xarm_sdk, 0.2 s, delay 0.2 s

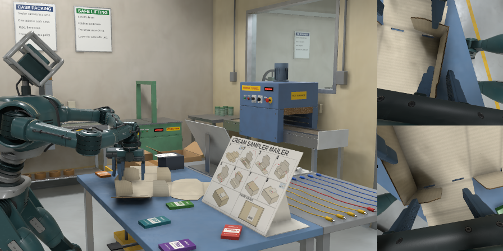R 467 -65 887, 1 -1 -100, 100 -9 1, 86. L 401 33 880, -4 -38 -92, -99 11 0, 26. Base. Camera 573 -1798 1327, 8 99 -13, 100 -8 -1
right.set_servo_cartesian([466.5, -65.4, 886.9, 179.6, 0.3, 84.6])
right.set_gripper_position(662)
left.set_servo_cartesian([400.8, 32.8, 879.6, 179.9, -22.4, -96.2])
left.set_gripper_position(198)
base.move(0.0, 0.0, 0.0)

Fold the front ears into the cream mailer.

right.set_servo_cartesian([466.3, -66.2, 879.7, 179.0, 0.5, 84.5])
left.set_servo_cartesian([400.1, 23.7, 851.4, 179.9, -22.3, -96.0])
left.set_gripper_position(193)
base.move(-0.1, 0.1, 0.0)
